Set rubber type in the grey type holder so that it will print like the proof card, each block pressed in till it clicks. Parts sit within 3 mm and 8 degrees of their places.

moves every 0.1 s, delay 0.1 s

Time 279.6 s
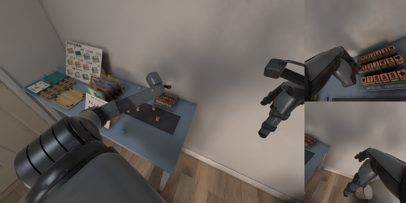C546 R573560298500600500565500576096t517487622i529606623m506607625r482607621e616525212 L512639410500600500484500401000t523456581i523453624m506456575r487460567e440599326

L511499493
L503504497
L500509499
L499510500
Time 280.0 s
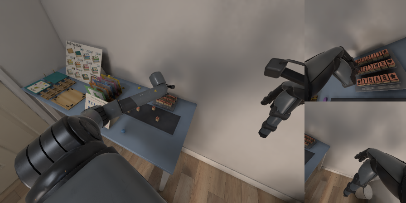C546 R573560298500600500565500576096t517487622i529606623m506607625r482607621e616525213 L515639408500600500484500401000t523456581i523453624m506456575r487460567e441599326

L499509499
L498512497
L498513498
hold
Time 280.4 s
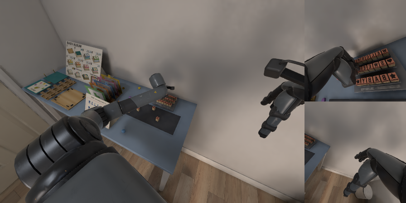C546 R573560298500600500565500576096t517487622i529606623m506607625r482607621e616526213 L515640408501600501484501401000t523457581i523453624m506456575r487460567e441600326

L499503499
L501494499
L508492497
L514493493
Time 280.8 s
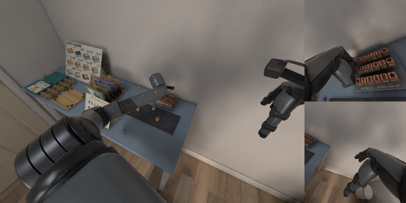C546 R573560298500600500565500576096t517487622i529606623m506607625r482607621e616525212 L516639407500600500484500401000t523456581i523453624m506456575r487460567e442599326

L511499493
L504504497
L500509500
L499510500
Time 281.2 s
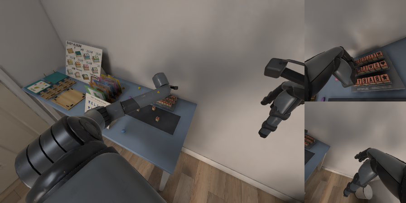C546 R573560298500600500565500576096t517487622i529606623m506607625r482607621e616525213 L519639406500600500484500401000t523456581i523453624m506456575r487460567e443600326

L499509499
L498512497
L498513497
hold
